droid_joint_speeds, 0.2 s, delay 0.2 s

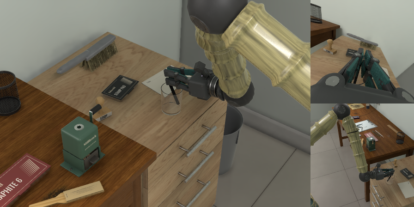R joints 127 27 -57 120 163 -78 32, 462 -868 129, 71 -67 -21, -69 -73 2, 6. Torso joints 439. Camera 670 380 1056, -10 -77 -63, -99 12 1

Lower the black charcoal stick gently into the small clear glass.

[-0.03, 0.03, 0.04, -0.01, 0.02, -0.02, -0.03, 0.93, -0.001]
